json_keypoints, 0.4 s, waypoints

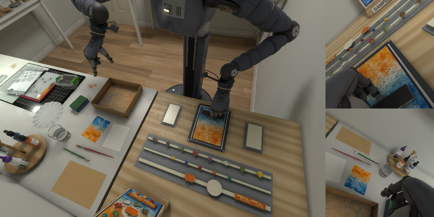R 481 -167 242, 0 0 -100, 100 0 0, 65, tips 15 -8 124, 15 99 126, 6 44 74, -10 40 66, -21 39 59. L 292 346 22, 2 1 -100, -96 -28 -2, 12, tips 15 -28 124, 15 -67 126, 6 -44 66, -10 -42 59, -22 -41 54. Base. Camera 726 445 705, -39 -41 -83, -60 79 -11
{"right": {"points": [481.1, -166.4, 362.2, 438.5, -166.6, 242.3, 523.1, -166.4, 242.1], "thumb": [15.1, -8.3, 124.2], "index": [15.0, 99.0, 125.8], "middle": [5.9, 43.5, 74.0], "ring": [-9.8, 40.3, 65.8], "little": [-21.1, 38.7, 59.4]}, "left": {"points": [289.5, 345.1, 142.1, 276.3, 341.9, 21.8, 307.2, 350.8, 22.5], "thumb": [14.8, -28.1, 124.3], "index": [15.4, -67.0, 125.6], "middle": [6.5, -43.8, 65.9], "ring": [-9.7, -41.5, 59.1], "little": [-21.6, -40.7, 53.6]}, "base": [0.0, 0.0, 0.000]}

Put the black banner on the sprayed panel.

{"right": {"points": [481.0, -166.6, 362.3, 438.3, -166.8, 242.4, 523.0, -166.6, 242.2], "thumb": [14.9, -7.5, 124.5], "index": [14.7, 102.7, 124.4], "middle": [5.9, 43.5, 74.1], "ring": [-9.9, 40.4, 65.2], "little": [-20.9, 38.8, 59.5]}, "left": {"points": [289.4, 345.1, 142.0, 276.2, 342.0, 21.8, 306.7, 350.8, 22.4], "thumb": [15.3, -27.5, 124.3], "index": [15.4, -67.5, 125.6], "middle": [6.4, -43.8, 66.6], "ring": [-9.7, -41.7, 59.0], "little": [-21.4, -40.7, 53.5]}}
